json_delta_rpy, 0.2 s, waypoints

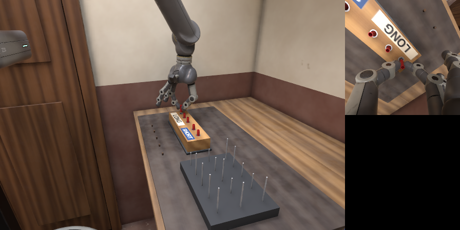R 643 179 96, -6 6 -100, -69 72 9, 4, tips 0 -15 175, 30 94 177, 0 12 178, -30 95 176. Camera 399 -584 397, 24 89 -40, 96 -27 -3

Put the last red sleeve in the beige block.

{"arm": {"position": {"x": 0.1, "y": 0.1, "z": -3.1}, "rotation": {"roll": 0.0, "pitch": -0.1, "yaw": 0.0}, "grip": 0.00, "thumb": {"thumb_x": 0.0, "thumb_y": 6.2, "thumb_z": -2.1}, "index": {"index_x": 0.0, "index_y": -0.1, "index_z": 0.1}, "middle": {"middle_x": 0.0, "middle_y": -10.7, "middle_z": -4.1}, "ring": {"ring_x": 0.0, "ring_y": -0.1, "ring_z": 0.1}}}
